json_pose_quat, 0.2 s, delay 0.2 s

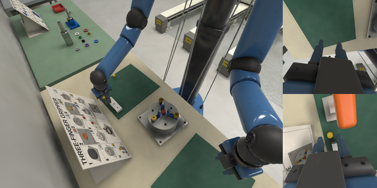R 573 -214 47, -2 -27 -96, -100 5 1, 36. L 490 426 223, 0 0 -100, -48 -88 0, 35. Base. Camera 730 321 763, -37 -44 -82, -72 69 -5
{"right": {"position": [0.573, -0.214, 0.047], "rotation": [0.102, 0.683, -0.718, 0.092], "gripper": 0.036}, "left": {"position": [0.490, 0.426, 0.223], "rotation": [0.001, 0.968, -0.249, 0.001], "gripper": 0.035}, "base": [0.000, 0.000, 0.000]}

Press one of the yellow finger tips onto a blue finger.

{"right": {"position": [0.572, -0.216, 0.040], "rotation": [0.101, 0.682, -0.718, 0.096]}}
